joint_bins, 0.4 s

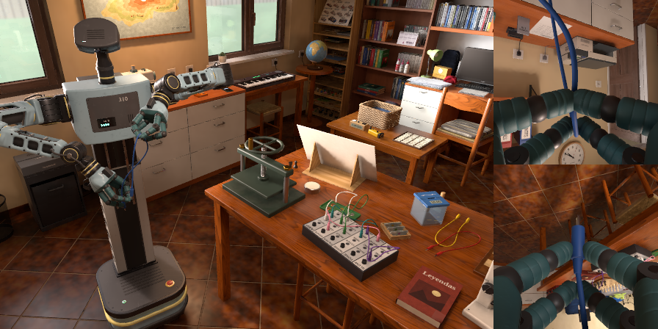R joints 110 53 -121 122 79 -33 -59, 484 -79 1053, 39 52 -76, -70 70 12, 5, tips 19 -9 131, 19 12 131, -19 5 130, -19 -5 130. L joints 116 42 -96 109 -99 41 126, 551 -7 1287, 61 -61 -50, 71 71 0, 0, tips 19 4 109, 19 -7 109, -19 -6 129, -19 7 129. Torso joints 780. Base. Camera 1561 -236 1730, -76 45 -47, 50 86 0

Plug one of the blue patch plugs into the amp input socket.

128 128 128 128 128 128 129 0 128 128 128 128 128 128 128 128 128 128 128 128 128 128 128 129 128 128 128 0 128 128 128 128 128 128 128 128 128 128 128 128 128 139 124 134
